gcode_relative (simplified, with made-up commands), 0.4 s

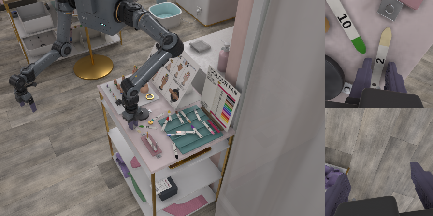R 526 -261 697, 0 0 -100, 0 -100 0, 94. L 389 443 792, 0 0 -100, 97 -24 0, 24. Base. Camera 1297 1164 2097, -60 -36 -71, -51 86 0

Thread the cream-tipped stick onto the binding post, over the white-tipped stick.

T2 G91 G1 X-0.4 Y-0.4 Z-0.1 A0.0 B0.0 C0.0 S0.0
